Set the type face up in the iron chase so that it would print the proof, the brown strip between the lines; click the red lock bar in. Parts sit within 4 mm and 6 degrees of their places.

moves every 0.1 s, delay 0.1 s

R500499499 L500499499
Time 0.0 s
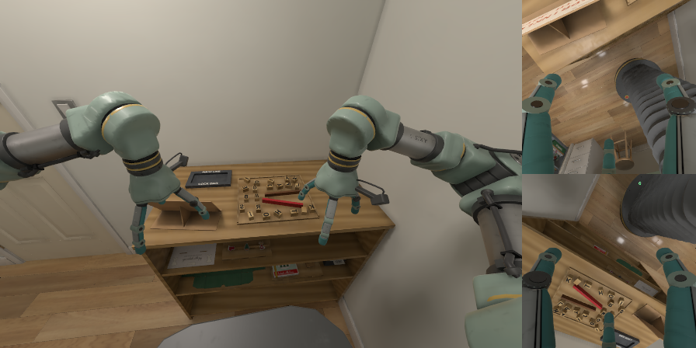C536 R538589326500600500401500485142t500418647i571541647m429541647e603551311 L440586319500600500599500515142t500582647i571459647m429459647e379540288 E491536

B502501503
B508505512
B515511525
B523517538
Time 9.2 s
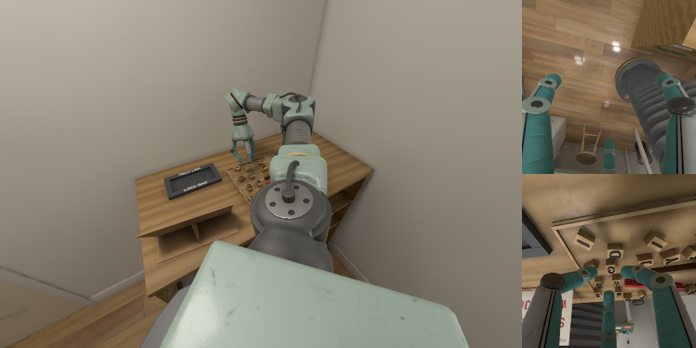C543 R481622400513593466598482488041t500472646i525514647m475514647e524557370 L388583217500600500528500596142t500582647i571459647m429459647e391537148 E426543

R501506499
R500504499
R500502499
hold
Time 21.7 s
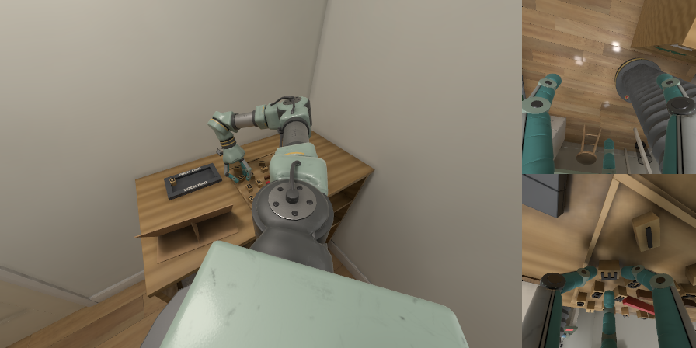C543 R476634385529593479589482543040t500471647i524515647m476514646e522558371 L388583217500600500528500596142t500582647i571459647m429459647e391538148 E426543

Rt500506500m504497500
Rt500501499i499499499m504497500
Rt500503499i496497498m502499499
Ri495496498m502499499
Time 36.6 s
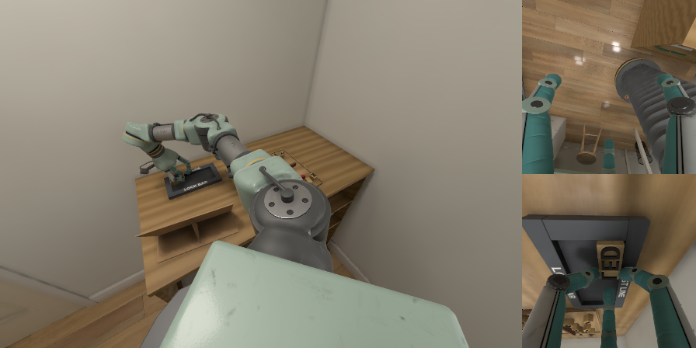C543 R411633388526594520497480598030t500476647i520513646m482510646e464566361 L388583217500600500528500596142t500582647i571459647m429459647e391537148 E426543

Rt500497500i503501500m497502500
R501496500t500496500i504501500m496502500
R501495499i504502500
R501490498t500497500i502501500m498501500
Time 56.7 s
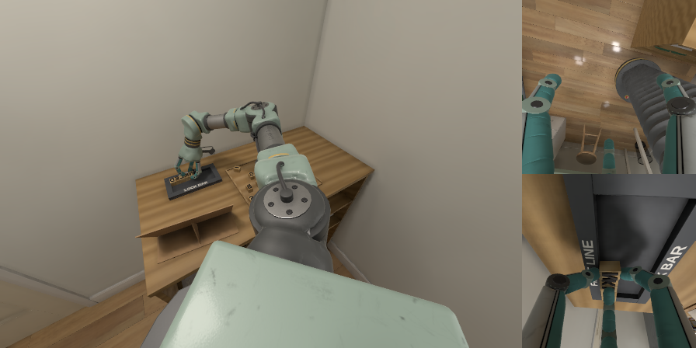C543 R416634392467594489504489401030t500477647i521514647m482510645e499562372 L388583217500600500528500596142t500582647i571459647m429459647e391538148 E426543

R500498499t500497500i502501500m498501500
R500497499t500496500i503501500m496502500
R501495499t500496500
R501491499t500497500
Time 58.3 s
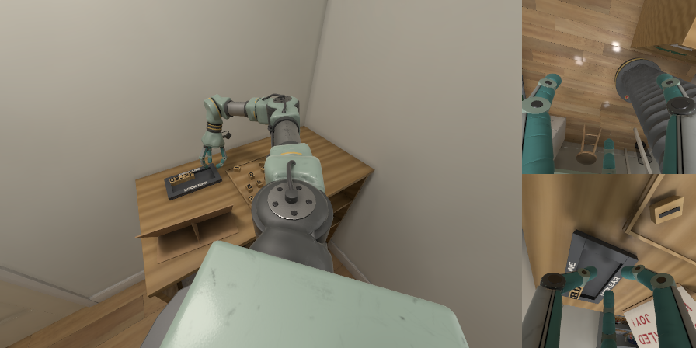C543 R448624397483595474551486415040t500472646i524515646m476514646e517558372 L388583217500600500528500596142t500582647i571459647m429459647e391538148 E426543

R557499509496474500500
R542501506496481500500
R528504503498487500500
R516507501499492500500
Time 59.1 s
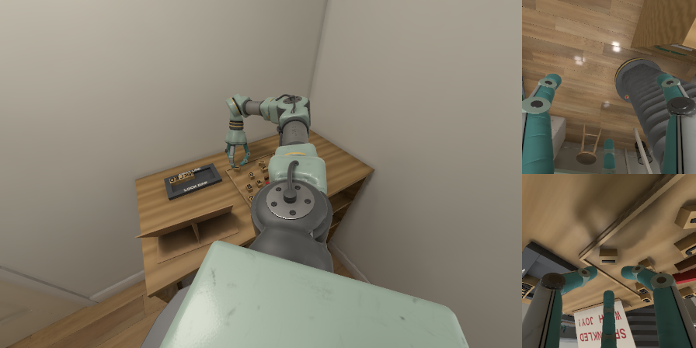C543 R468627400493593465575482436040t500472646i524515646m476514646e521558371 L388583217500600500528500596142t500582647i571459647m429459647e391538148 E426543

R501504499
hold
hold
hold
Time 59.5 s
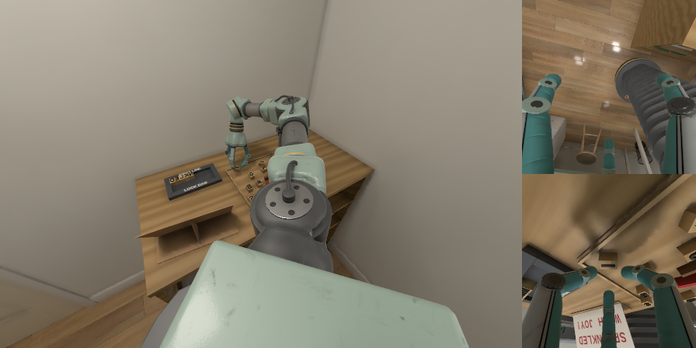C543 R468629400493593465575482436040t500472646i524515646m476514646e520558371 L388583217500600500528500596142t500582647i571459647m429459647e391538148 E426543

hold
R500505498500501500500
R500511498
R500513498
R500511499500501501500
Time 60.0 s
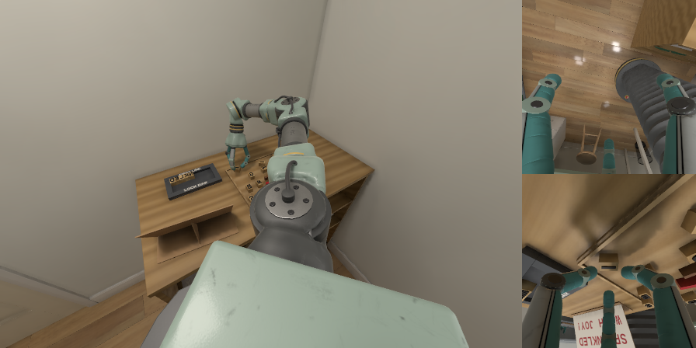C543 R468631400492593465574482436040t500472646i524515646m476514646e520559371 L388583217500600500528500596142t500582647i571459647m429459647e391538148 E426543

R500506499
hold
R501500498500500500500
Rt500504500i497498500m503498500
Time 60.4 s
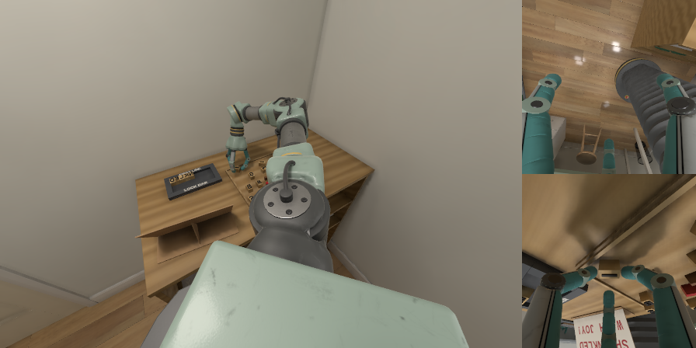C543 R468634400491593465574483435040t500472646i524515646m476514646e520559371 L388583217500600500528500596142t500582647i571459647m429459647e391538148 E426543

Ri496497500m504498500
Rt500505500
Rt500502500i499499500m504498500
Ri498498499m501499499
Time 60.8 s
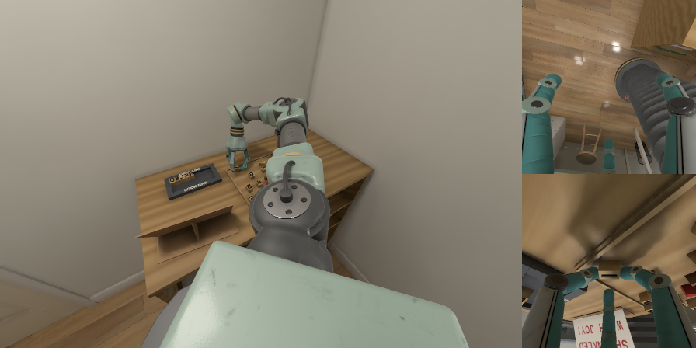C543 R468634400492593465574482435033t500476647i522513647m480512646e519559371 L388583217500600500528500596142t500582647i571459647m429459647e391538148 E426543

Rt500502499i496497499m502499499
R501497499t500503499m502499499
R501491499
R501484499
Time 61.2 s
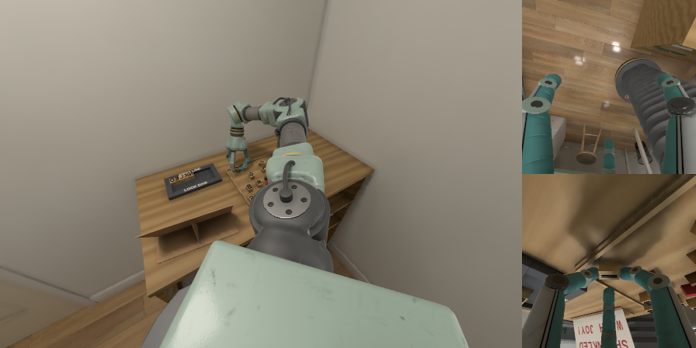C543 R468634400492593465574482435030t500476647i521513647m482510645e519559371 L388583217500600500528500596142t500582647i571459647m429459647e391538148 E426543

R500478498
R500476498
R500480499
R501488499
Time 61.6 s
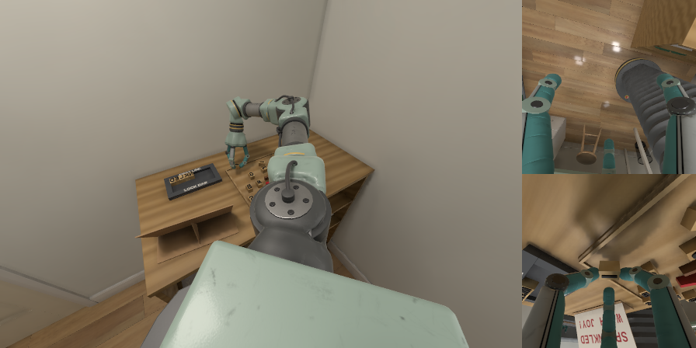C543 R468628400492593465574482435030t500476647i521513647m482510645e521558371 L388583217500600500528500596142t500582647i571459647m429459647e391538148 E426543

hold
Rt500503499i497496498
hold
hold
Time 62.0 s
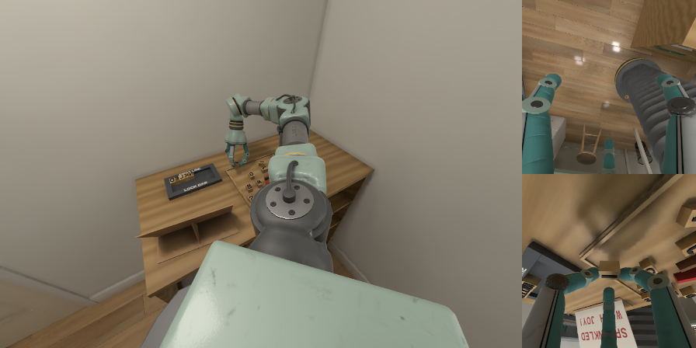C543 R468627400492593465574482435030t500476647i520513646m482510645e521558371 L388583217500600500528500596142t500582647i571459647m429459647e391538148 E426543

R493496497500504500500
R484494496501509500500
R468492493502517499500i498496499
R455492492503523499500
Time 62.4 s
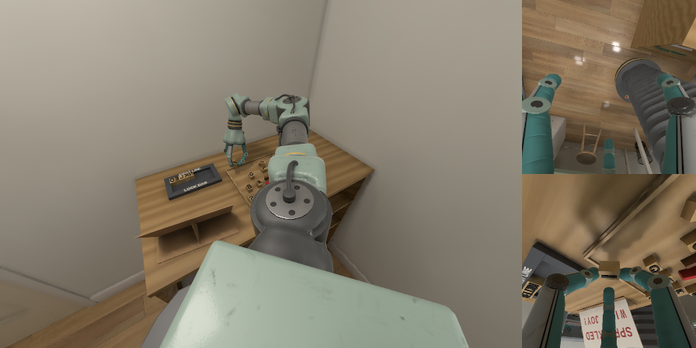C543 R463626400489594466569483430030t500476647i520513646m482510645e520558371 L388583217500600500528500596142t500582647i571459647m429459647e391538148 E426543

R442493490502530499500
R433495488502535500500e470500503 Le500500502
R429498488501537501500
R429501488500537502500
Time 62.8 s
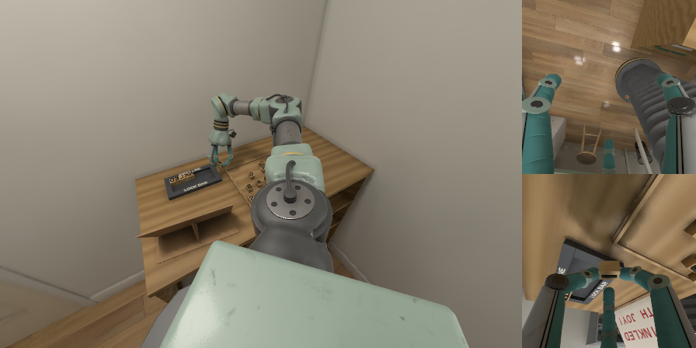C543 R444624397480594474541484410030t500476647i521513646m482510645e513558372 L388583217500600500528500596142t500582647i571459647m429459647e391538148 E426543

R436503489499534502500
R446505490499529503500
R461505492499521502500
R475504494499514502500
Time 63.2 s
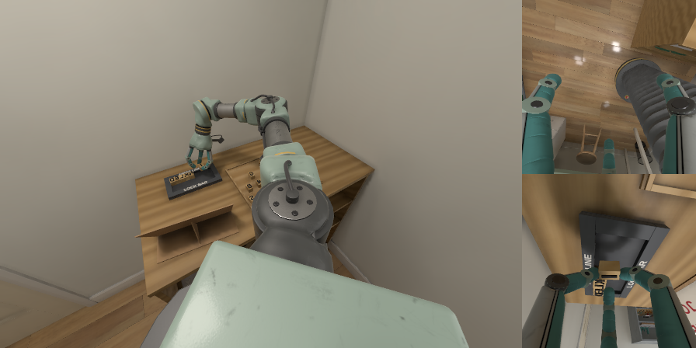C543 R425626395471594481510484402030t500476647i521513646m482510645e504559372 L388583217500600500528500596142t500582647i571459647m429459647e391538148 E426543

R487505496499508501500
R495507498
R498510498
R500512498501501501500
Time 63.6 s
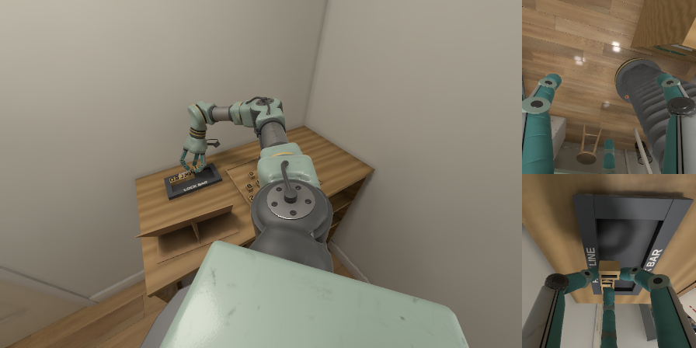C543 R422628394469593482504483402030t500476647i521513646m482510645e502560372 L388583217500600500528500596142t500582647i571459647m429459647e391538148 E426543

R500514498503500502500
R500514497506500503500
R498510497
R496506497
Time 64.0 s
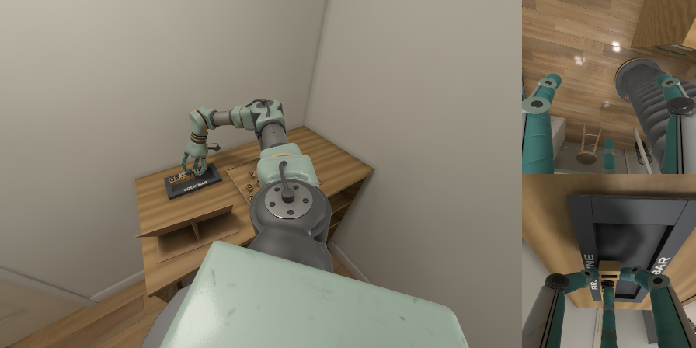C543 R421633394467593486504487401030t500476647i521513646m482510645e503561372 L388583217500600500528500596142t500582647i571459647m429459647e391538148 E426543

hold
hold
hold
hold
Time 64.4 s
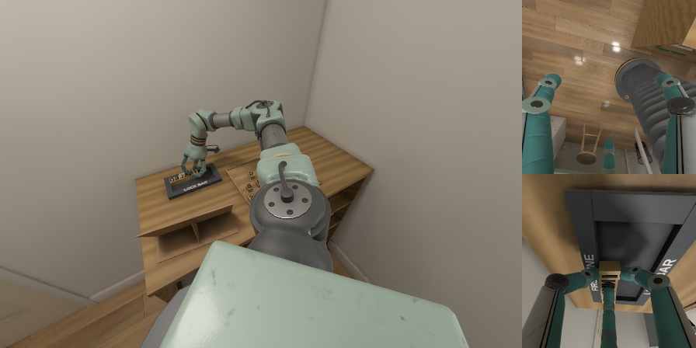C543 R420634394466593488504488401030t500477646i521513647m482510645e502561372 L388583217500600500528500596142t500582647i571459647m429459647e391538148 E426543

R500500499i498496499
R500499499t500501500i499499500
R500498499t500499500i501500500m499500500
Rt500497500i501501500m498501500
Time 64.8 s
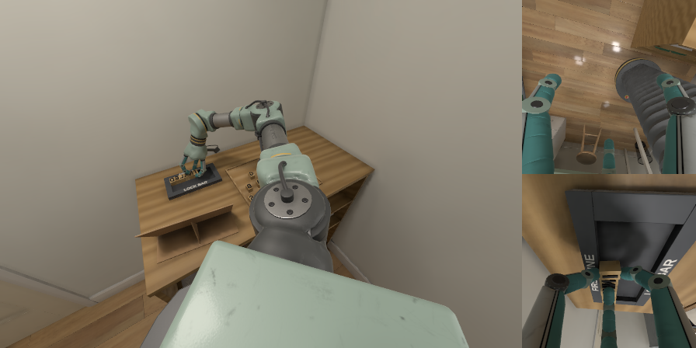C543 R420634394466593488504488401031t500477646i522514647m482510645e502561372 L388583217500600500528500596142t500582647i571459647m429459647e391538148 E426543

R500497499t500495500i502501499m496502500
R501495499m497502500
R501490499
R502485499i501500500m498501500
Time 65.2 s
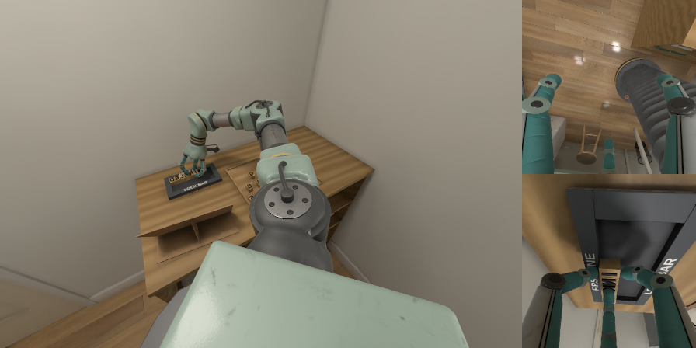C543 R420633394466593487504488401037t500472646i524515646m479512645e503561372 L388583217500600500528500596142t500582647i571459647m429459647e391538148 E426543

R503480497m498501501
R508478496i501499500m498502501
R518480491m498501501
R532485487t500499501
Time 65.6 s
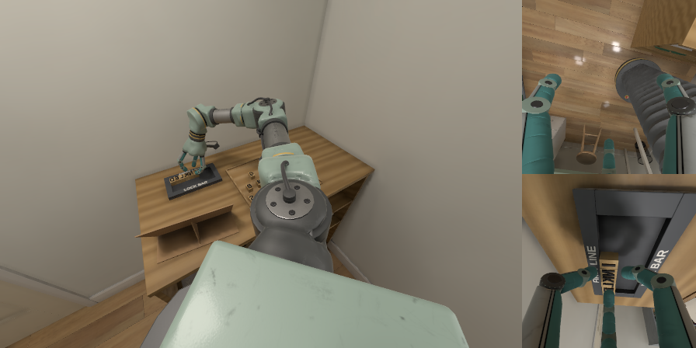C543 R422627393466593488504488401039t500472646i525514646m477514646e506559372 L388583217500600500528500596142t500582647i571459647m429459647e391538148 E426543

R549489480499499500500m499501500
R562492476
R572493471498499499500
R578493468498499499500
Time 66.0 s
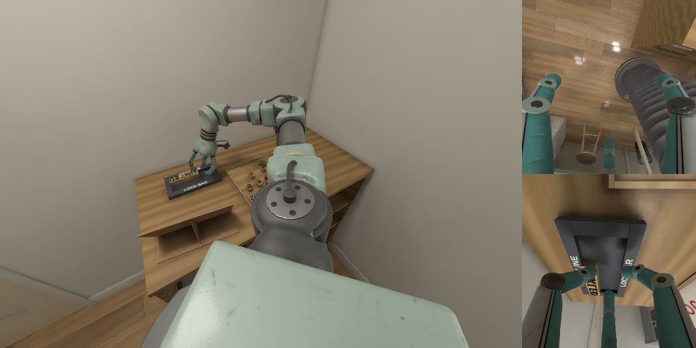C543 R439625387466593487505487401041t500471647i525514646m476514646e524557370 L388583217500600500528500596142t500582647i571459647m429459647e391538148 E426543

R581494467498499498500e574494478 Le499501502
R582495467498499499500
R582497467497499499500
R582498466497499499500
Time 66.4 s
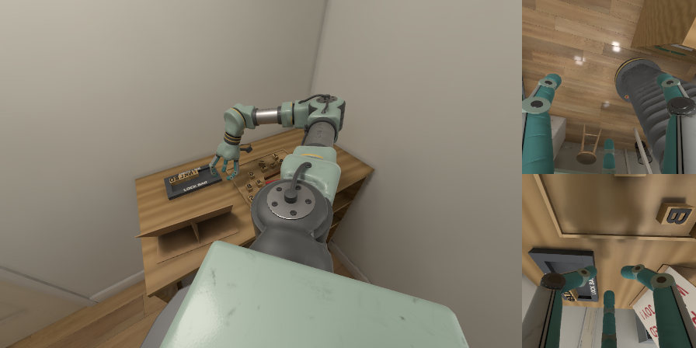C543 R464624377467593485505486401041t500471647i525514646m476514646e548555362 L388583217500600500528500596142t500582647i571459647m429459647e391538148 E426543

R581499467e566493457
R578498468498499499500e560492454
R570499471498499499500e552493455
R560500474e542492460 Le501497501
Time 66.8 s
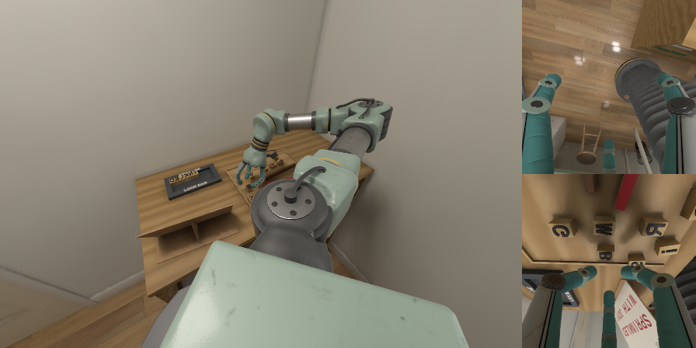C543 R488624367468593483506484402041t500471647i525514646m476514646e568552348 L388583217500600500528500596142t500582647i571459647m429459647e390538148 E426543

R544502481e528495470
R529504487499499499500
R516507493
R508509496
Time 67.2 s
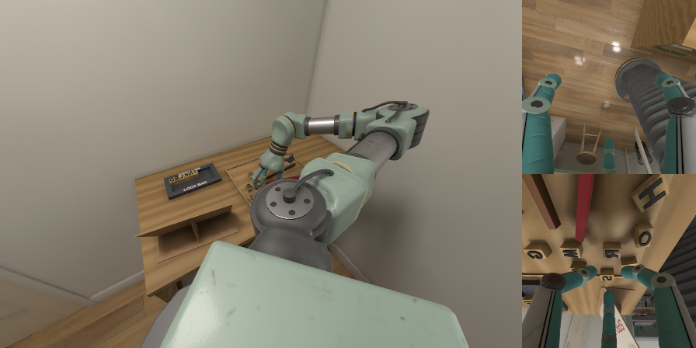C543 R499625363469593481506482402041t500471647i525514646m476514646e576551340 L388583217500600500528500596142t500582647i571459647m429459647e390537148 E426543

R504509498
R502508499
R501506499
R501504499
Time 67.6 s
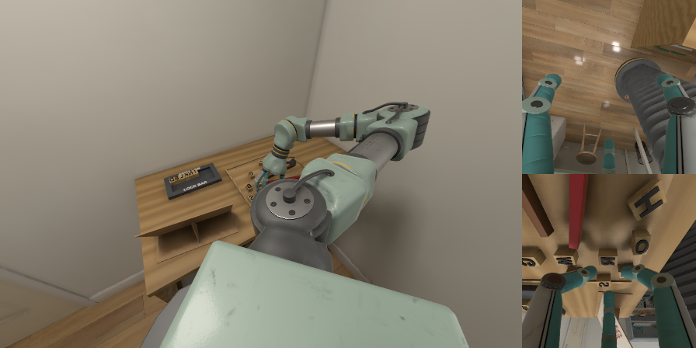C543 R500628362470593481507482402041t500471647i525514646m476514646e576551339 L388583217500600500528500596142t500582647i571459647m429459647e391537148 E426543

R500502499
hold
hold
hold
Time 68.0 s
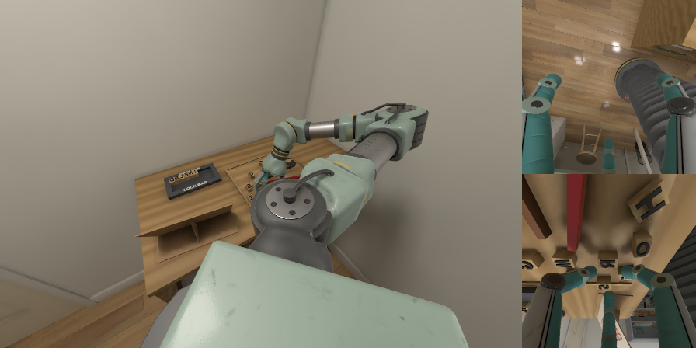C543 R500629362470593481507482402041t500471647i525514646m476514646e576552340 L388583217500600500528500596142t500582647i571459647m429459647e391537148 E426543

R500505500500501500500
R500510500
R500513501
R500511500500501500500
hold
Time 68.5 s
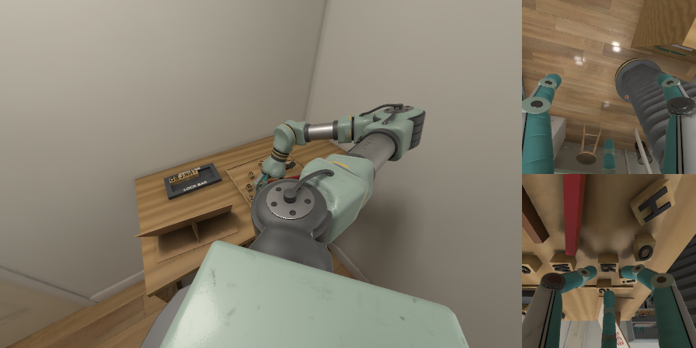C543 R500632363470593481506482402041t500471647i525514646m476514646e575553341 L388583217500600500528500596142t500582647i571459647m429459647e391537148 E426543

hold
R501500499
Rt500505499i497498500m503498500
Rt500506499i496498500
